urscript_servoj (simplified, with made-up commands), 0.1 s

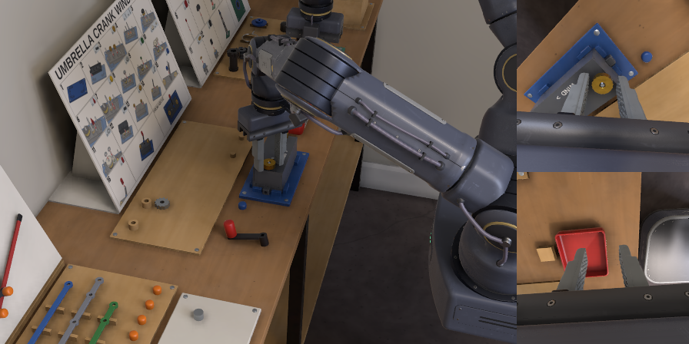R joints 19 32 5 89 -27 56 -91, 493 -353 110, 0 0 -100, -100 -3 0, 38. L joints -9 65 34 78 -54 68 -162, 499 -49 69, 0 1 -100, 69 72 0, 33. Torso joints 465. Base. Camera 147 1218 1010, 23 -77 -59, -96 -29 1
right: servoj([0.3287, 0.5658, 0.0956, 1.5592, -0.4765, 0.9846, -1.5914])
right: rq_move(168)
left: servoj([-0.1630, 1.1267, 0.6016, 1.3656, -0.9451, 1.1799, -2.8264])
left: rq_move(179)
set_torso([0.465])
set_base([0.000, 0.000, 0.0000])

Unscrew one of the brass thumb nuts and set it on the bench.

left: servoj([-0.1623, 1.1266, 0.6002, 1.3679, -0.9448, 1.1787, -2.8261])
left: rq_move(219)
